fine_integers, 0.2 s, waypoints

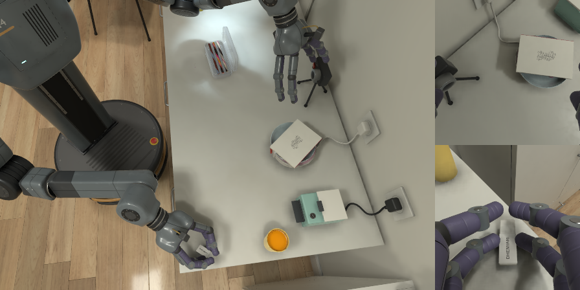R 809 -123 795, 81 9 -59, 12 -99 0, 5, tips 22 -13 174, 22 11 173, -22 18 176, -22 -19 176. L 738 434 989, 57 0 -82, -1 -100 0, 151, tips 22 92 173, 22 -92 173, -22 -92 173, -22 92 173. Camera 849 -149 1664, -24 33 -91, 79 61 1
80935,-12252,79451,-27461,-1606,-14044,515,2211,-1329,17415,2211,1106,17342,-2211,1835,17599,-2211,-1900,17570,73783,43350,98910,29976,-109,9343,15130,2211,9241,17332,2211,-9248,17344,-2211,-9223,17291,-2211,9237,17283

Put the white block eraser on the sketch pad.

80728,-12283,80732,-27460,-1608,-14039,0,2211,-829,17215,2211,506,17042,-2211,435,16999,-2211,-500,17070,73748,43373,98922,29974,-109,9345,15130,2211,9261,17390,2211,-9294,17351,-2211,-9231,17284,-2211,9308,17257
